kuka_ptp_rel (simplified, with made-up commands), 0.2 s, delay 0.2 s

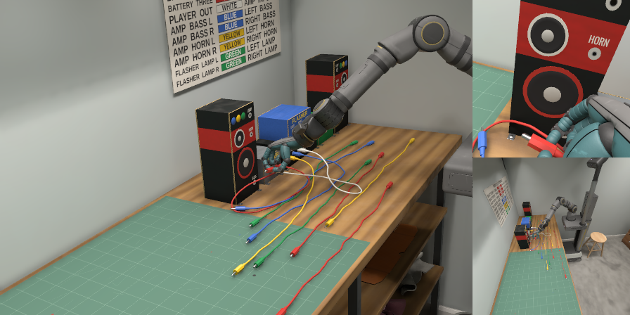R joints -25 49 13 84 87 -16 -40, 575 354 83, 13 51 -85, 98 -22 1, 3, tips 15 27 90, 16 48 92, 5 37 54. Torso joints 547. Base. Camera -170 1541 664, 55 -76 -35, -83 -56 -7

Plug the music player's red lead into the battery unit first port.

PTP_REL {A1 2.08, A2 -3.83, A3 -1.42, A4 5.46, A5 0.47, A6 -1.93, A7 4.50}
GRIP(0.0)
SET_thumb({thumb_x 0.1, thumb_y 1.1, thumb_z -0.5})
SET_index({index_x 0.2, index_y -1.1, index_z -0.6})
SET_middle({middle_x 0.0, middle_y 1.0, middle_z -0.6})
